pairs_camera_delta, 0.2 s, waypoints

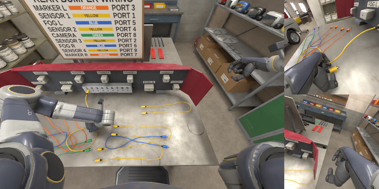R 436 -94 498, -37 52 77, 16 -78 61, 14, tips 17 26 106, 17 68 107, 6 43 74, -10 41 65, -21 40 59. L -303 186 666, -10 29 95, 96 -22 17, 14, tips 18 -26 106, 17 -68 107, 6 -43 74, -10 -40 66, -22 -39 59. Base. Head 0 52. Camera 1435, 0 -61 -79

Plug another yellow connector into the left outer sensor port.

R: position x=+0 y=+0 z=+0 grip=+1 thumb thumb_x=+0 thumb_y=+0 thumb_z=+0 index index_x=+0 index_y=+0 index_z=+0 middle middle_x=+0 middle_y=+1 middle_z=-1 ring ring_x=+0 ring_y=+0 ring_z=-1 little little_x=+0 little_y=+0 little_z=-1 | L: position x=+0 y=+2 z=+3 rotation rx=-0.1 ry=-0.1 rz=-0.1 grip=-5 thumb thumb_x=+0 thumb_y=-4 thumb_z=+1 index index_x=+0 index_y=+4 index_z=+1 middle middle_x=+0 middle_y=+0 middle_z=+1 ring ring_x=+0 ring_y=+0 ring_z=+0 little little_x=+0 little_y=+0 little_z=+1 | base forward=+0 left=+0 turn_left=+0.0 | head pan=-0.2 tilt=+0.0
